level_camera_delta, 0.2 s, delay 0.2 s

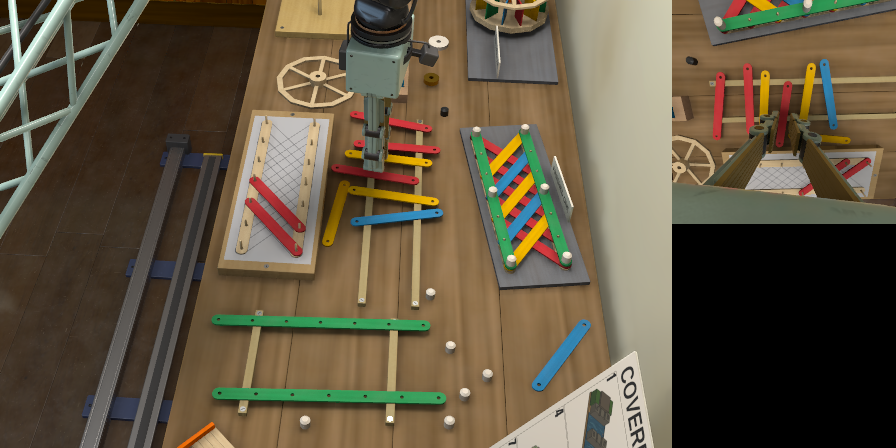R 62 1018 1120, 0 100 -1, -24 -1 -97, 22. Camera 1079, 0 73 69, 100 0 0

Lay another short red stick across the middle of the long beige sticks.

R500506500501500499500
